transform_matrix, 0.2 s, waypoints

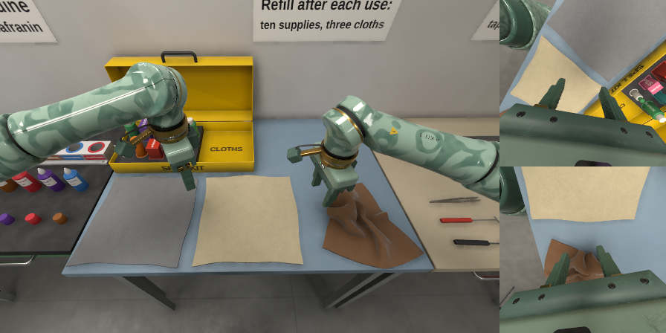R 437 -177 120, 1 -2 -100, 97 23 0, 51. L 453 148 171, 0 1 -100, 88 47 0, 64. Base. Head 0 49. Camera 130 0 565, 66 0 -75, 0 -100 0
right matrix: -0.229 0.973 0.009 0.437 0.973 0.229 -0.023 -0.177 -0.025 0.004 -1.000 0.120; gripper: 0.051
left matrix: -0.467 0.884 -0.001 0.453 0.884 0.467 0.007 0.148 0.007 0.002 -1.000 0.171; gripper: 0.064
base: 0.000 0.000 0.000
head: -0.002 0.850

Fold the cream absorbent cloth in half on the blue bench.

right matrix: -0.160 0.987 -0.001 0.439 0.987 0.160 -0.015 -0.158 -0.014 -0.004 -1.000 0.115
left matrix: -0.339 0.941 0.008 0.450 0.941 0.339 0.006 0.138 0.003 0.009 -1.000 0.152; gripper: 0.059
base: 0.000 0.000 -0.001
